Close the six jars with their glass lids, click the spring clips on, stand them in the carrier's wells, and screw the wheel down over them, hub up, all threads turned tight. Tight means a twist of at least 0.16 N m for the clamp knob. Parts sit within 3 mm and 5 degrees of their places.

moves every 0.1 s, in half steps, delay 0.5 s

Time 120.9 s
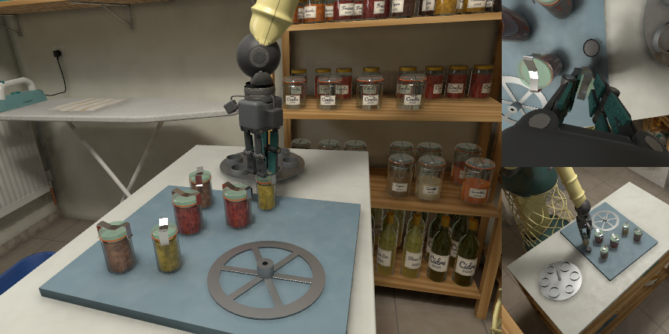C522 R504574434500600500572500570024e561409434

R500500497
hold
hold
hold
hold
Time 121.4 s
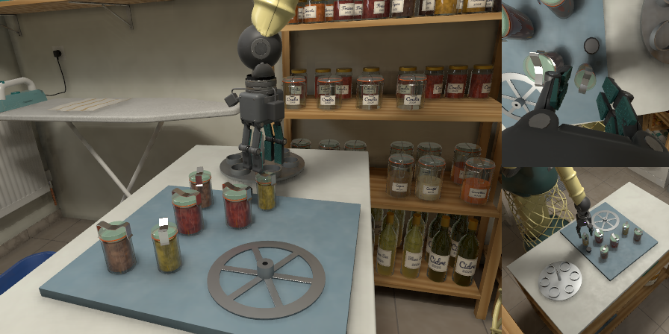C522 R505571433500600500572500570056e563407433

hold
R503508500
R503522500
R503544500
R501560501
R500558500
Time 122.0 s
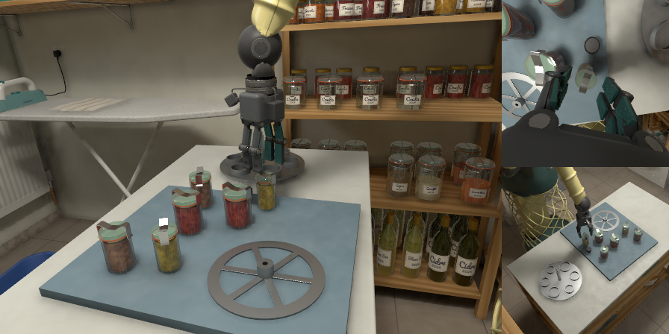C522 R505571433500600500572500570056e563408433

R500546500
R501528499
R501512499
R500504500
hold
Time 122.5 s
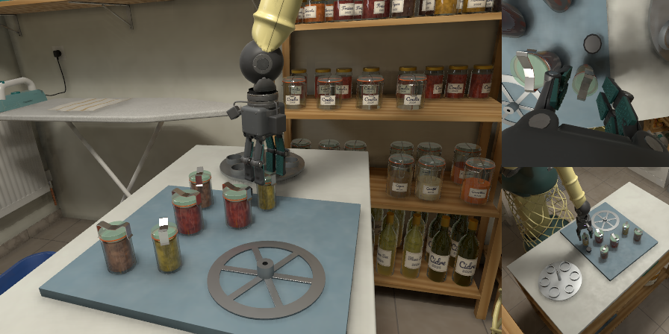C522 R506582433500600500572500570056e555415433

hold
R501498499500500500477
hold
R500500500
hold
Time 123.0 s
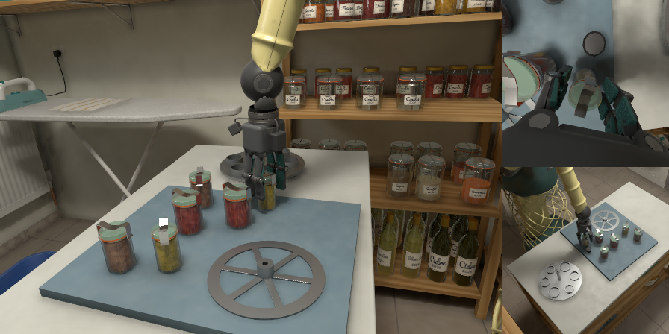C522 R506587433500600500572500570056e552418433

R500500500
R500496500
R500490500
R500474500
R500458500
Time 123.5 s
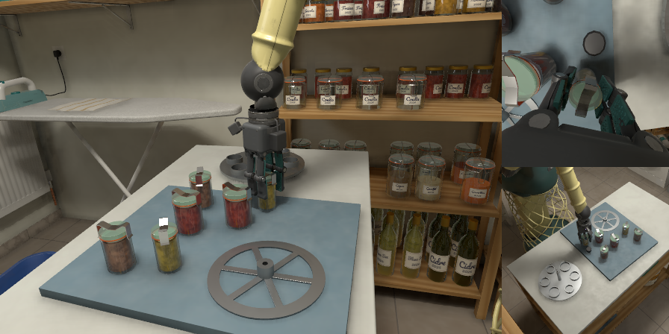C522 R506587433500600500572500570042e552418433

R502442504500504500500
R506434511501506499500e546458511
R508434524500510500500e551458518
R512440538499516499500
R516454552499524499500
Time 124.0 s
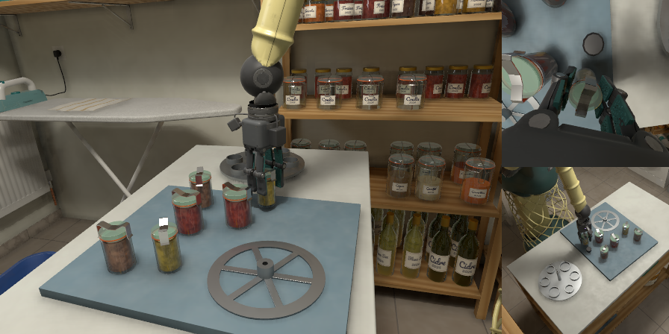C522 R506582433500600500572500570042e555414433

R519470565500530500500
R521490575500534500500
R525502584501536499500
R526508585501538499500
R526510585501540501500
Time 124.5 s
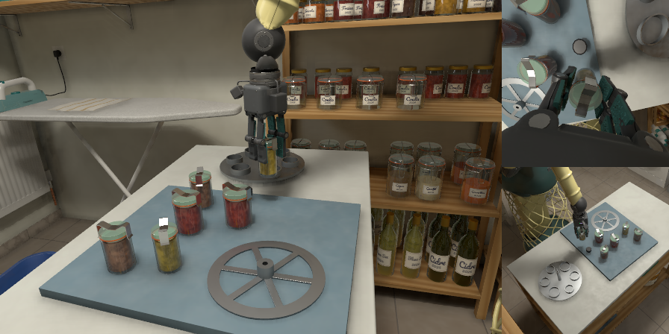C522 R508566442500600500580500560042e568404437

R526510585501538501500
R528510586501538499500
R526512585501538499500
R525512584500538500500e502512542
R525512581500536500500e502514542
